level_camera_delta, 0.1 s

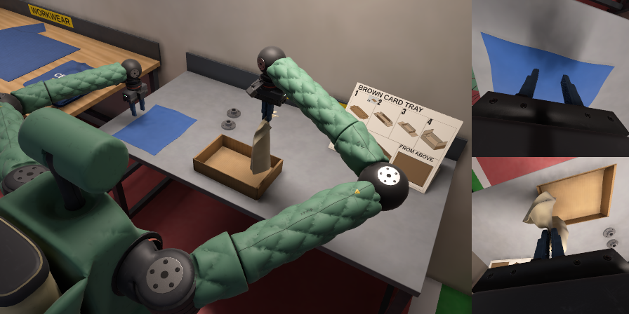R 119 741 1065, 0 100 -1, -84 0 55, 6. L -429 988 1457, 0 100 0, 51 0 86, 45. Base. Camera 1054, 1 65 76, 100 -2 0

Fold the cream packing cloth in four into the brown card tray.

R484503511500500500501 L500500500500500500500 B500500500
